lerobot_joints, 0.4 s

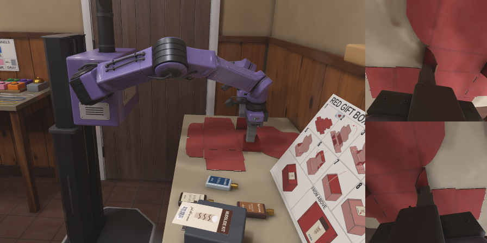R joints 115 21 48 73 -26 -76 54, 600 -123 837, -1 16 -99, 2 -99 -16, 0. L joints 82 26 103 72 -58 -110 81, 598 103 837, 0 -16 -99, 1 -99 16, 0. Torso joints 625. Base. Camera 416 -1096 1245, -6 94 -34, 100 7 2
{"right_j1.pos": 115.5, "right_j2.pos": 20.8, "right_j3.pos": 48.2, "right_j4.pos": 72.8, "right_j5.pos": -25.9, "right_j6.pos": -76.1, "right_j7.pos": 53.9, "right_grip.pos": 0, "left_j1.pos": 81.6, "left_j2.pos": 26.3, "left_j3.pos": 103.4, "left_j4.pos": 72.3, "left_j5.pos": -58.0, "left_j6.pos": -109.8, "left_j7.pos": 81.0, "left_grip.pos": 0, "t1.pos": 625.5, "forward.pos": 0.0, "left.pos": 0.0, "turn_left.pos": 0.0}

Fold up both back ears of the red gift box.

{"right_j1.pos": 110.2, "right_j2.pos": 15.8, "right_j3.pos": 49.9, "right_j4.pos": 70.2, "right_j5.pos": -27.6, "right_j6.pos": -70.6, "right_j7.pos": 54.4, "right_grip.pos": 0, "left_j1.pos": 77.3, "left_j2.pos": 20.0, "left_j3.pos": 104.5, "left_j4.pos": 68.6, "left_j5.pos": -63.9, "left_j6.pos": -104.1, "left_j7.pos": 79.7, "left_grip.pos": 0, "t1.pos": 625.6, "forward.pos": -0.1, "left.pos": 0.0, "turn_left.pos": 0.0}
